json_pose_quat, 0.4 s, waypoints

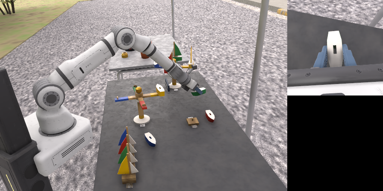R 767 -378 65, 57 -37 -73, -54 -84 0, 31. Base. Camera -477 -873 737, 72 52 -46, 55 -83 -9
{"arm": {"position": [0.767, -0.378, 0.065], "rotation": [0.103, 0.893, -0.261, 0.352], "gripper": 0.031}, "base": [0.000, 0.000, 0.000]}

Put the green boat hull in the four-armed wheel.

{"arm": {"position": [0.677, -0.279, 0.155], "rotation": [0.128, 0.881, -0.297, 0.345], "gripper": 0.000}}
